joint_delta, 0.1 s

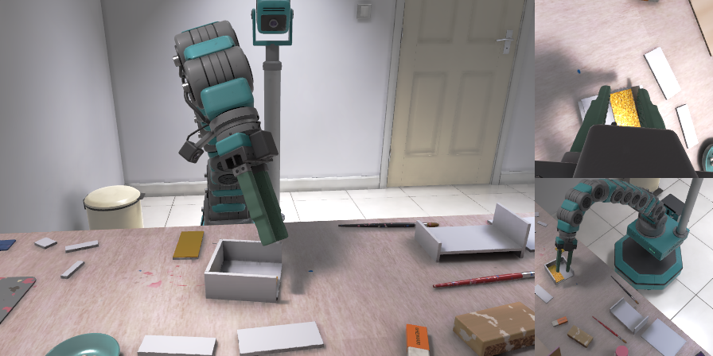R joints -3 14 2 4 14 31 -60, 770 79 837, 47 29 -83, 82 -49 29, 31. Torso joints 198. Camera 1265 33 1098, -94 7 -34, 8 100 -1

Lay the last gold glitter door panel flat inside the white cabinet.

R514476497530466485624525
